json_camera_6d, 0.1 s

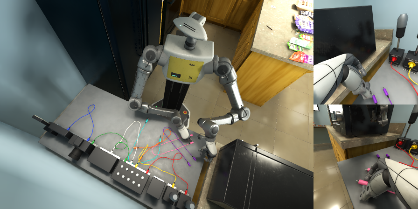R 277 261 1265, 46 32 83, 22 86 -46, 4, tips 17 36 122, 19 65 124, 7 47 80, -11 43 71. L 312 355 1034, -35 61 71, -55 -75 37, 10, tips 17 -32 122, 18 -70 123, 7 -47 80, -11 -43 71. Base. Camera 1229, 4 -47 -88
{"right": {"position": [0.277, 0.261, 1.265], "rotation": [0.860, -0.391, -0.328, 0.218, 0.862, -0.457], "gripper": 0.004, "thumb": [0.017, 0.036, 0.122], "index": [0.019, 0.065, 0.124], "middle": [0.007, 0.047, 0.080], "ring": [-0.011, 0.043, 0.071]}, "left": {"position": [0.312, 0.355, 1.034], "rotation": [-0.756, 0.259, -0.601, -0.552, -0.745, 0.374], "gripper": 0.010, "thumb": [0.017, -0.032, 0.122], "index": [0.018, -0.070, 0.123], "middle": [0.007, -0.047, 0.080], "ring": [-0.011, -0.043, 0.071]}, "base": [0.000, 0.000, 0.000]}

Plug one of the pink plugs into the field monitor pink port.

{"right": {"position": [0.277, 0.261, 1.265], "rotation": [0.860, -0.391, -0.328, 0.218, 0.862, -0.457], "gripper": 0.000, "thumb": [0.018, 0.038, 0.122], "index": [0.018, 0.063, 0.124], "middle": [0.007, 0.047, 0.080], "ring": [-0.011, 0.043, 0.071]}, "left": {"position": [0.312, 0.355, 1.034], "rotation": [-0.756, 0.259, -0.602, -0.552, -0.745, 0.373], "gripper": 0.010, "thumb": [0.017, -0.033, 0.122], "index": [0.018, -0.070, 0.123], "middle": [0.007, -0.047, 0.080], "ring": [-0.011, -0.043, 0.070]}, "base": [0.000, 0.000, 0.000]}
